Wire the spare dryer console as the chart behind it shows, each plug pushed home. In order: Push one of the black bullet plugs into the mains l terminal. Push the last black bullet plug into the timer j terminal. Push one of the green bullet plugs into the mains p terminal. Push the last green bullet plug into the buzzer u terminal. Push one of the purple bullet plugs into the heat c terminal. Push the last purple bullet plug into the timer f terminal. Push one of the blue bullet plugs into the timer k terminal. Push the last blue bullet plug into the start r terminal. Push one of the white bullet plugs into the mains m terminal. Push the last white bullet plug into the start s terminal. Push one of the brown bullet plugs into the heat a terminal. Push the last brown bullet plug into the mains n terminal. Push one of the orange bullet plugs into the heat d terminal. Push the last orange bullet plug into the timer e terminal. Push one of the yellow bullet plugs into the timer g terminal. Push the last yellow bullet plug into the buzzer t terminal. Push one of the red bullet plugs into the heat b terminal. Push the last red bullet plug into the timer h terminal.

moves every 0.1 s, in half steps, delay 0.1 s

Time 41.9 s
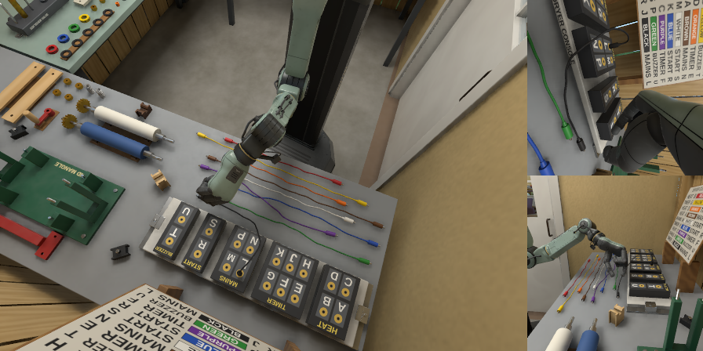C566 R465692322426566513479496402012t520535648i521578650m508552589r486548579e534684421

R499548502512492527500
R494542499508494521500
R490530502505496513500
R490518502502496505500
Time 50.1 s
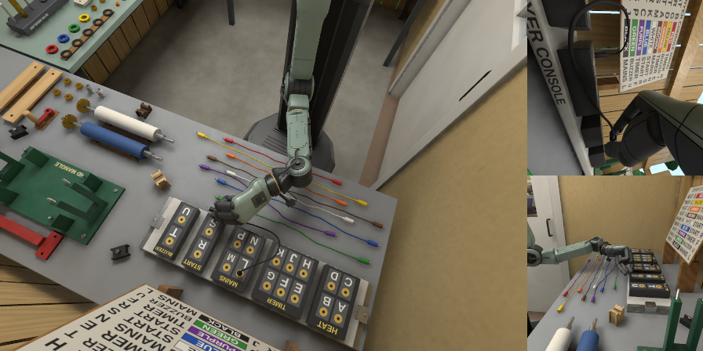C566 R474690305416554507464455418000t520542648i521570650m508552581r486549572e536683413

R536486473496490465500i501494498m500501497r500501497
R535488470495490463500i501493498
R535490470494490464500t501508498i501492498m500501498r500501498
R535488470496490465500t501510497i501490497
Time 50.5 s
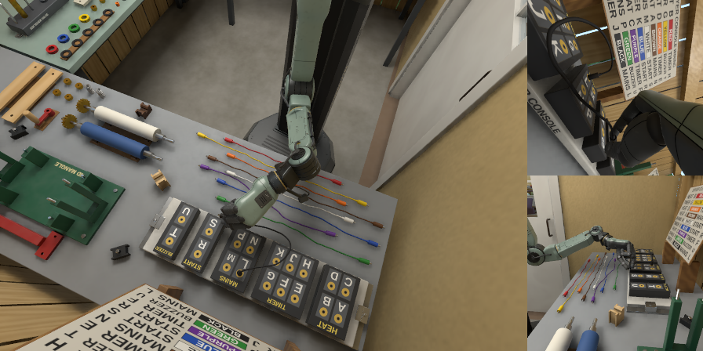C566 R483688299433574499459462417001t520542648i521570650m508553577r486550569e536681408

R535490470497490463500t502512496i502489496r500501499
R535490470495490463500t502513496i502488496m500500499
R535490470495490463500t502511496i502489496
R535490470495490463500t502513496i502488496
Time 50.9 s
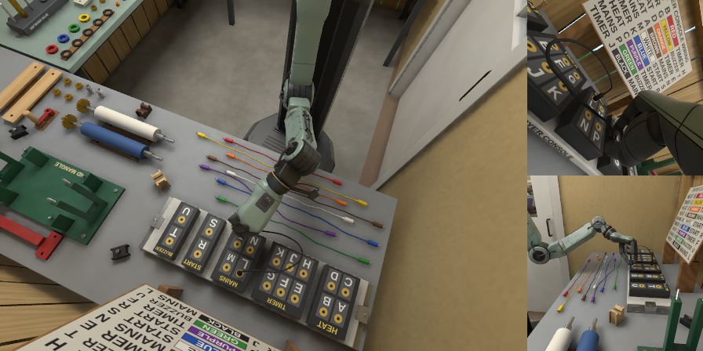C566 R492687292456589492457471415000t520542648i522569650m508554576r486551568e534679401

R535492470496490465500t502514495i502486495
R533492471496488465500
R534492469495488463500t502514496
R534494469495490463500
